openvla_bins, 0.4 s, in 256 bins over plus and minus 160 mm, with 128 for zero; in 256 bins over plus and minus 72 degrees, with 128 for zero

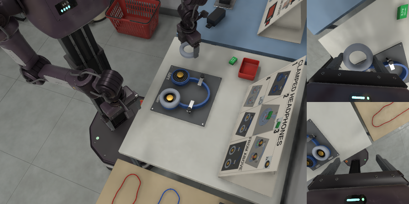R -101 51 1029, 13 50 85, -75 61 -24, 110. L 160 -237 1283, 14 50 85, 53 69 -49, 86. Base. Camera 1070, -14 -50 -85

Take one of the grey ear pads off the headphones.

128 128 128 128 128 128 255 138 137 164 133 148 161 178 128 128 128
